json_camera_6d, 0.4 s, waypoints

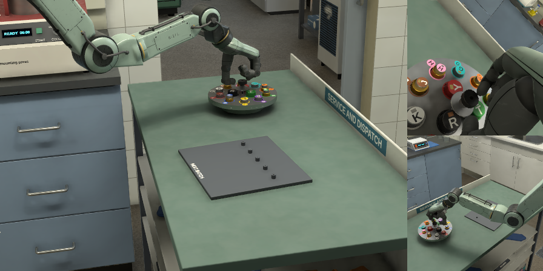R 115 -160 2071, 6 91 41, 87 -25 43, 22, tips 23 27 129, 23 85 130, 8 52 89, -13 48 80. Base. Camera 1640, -3 -92 -39
{"arm": {"position": [0.115, -0.160, 2.071], "rotation": [-0.495, -0.331, 0.803, 0.867, -0.253, 0.430], "gripper": 0.022, "thumb": [0.023, 0.027, 0.129], "index": [0.023, 0.085, 0.130], "middle": [0.008, 0.052, 0.089], "ring": [-0.013, 0.048, 0.080]}, "base": [0.000, 0.000, 0.000]}

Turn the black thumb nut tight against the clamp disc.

{"arm": {"position": [0.107, -0.151, 2.061], "rotation": [-0.494, -0.331, 0.804, 0.868, -0.243, 0.433], "gripper": 0.023, "thumb": [0.023, 0.027, 0.129], "index": [0.022, 0.085, 0.131], "middle": [0.008, 0.052, 0.089], "ring": [-0.013, 0.048, 0.079]}, "base": [0.001, 0.000, 0.000]}
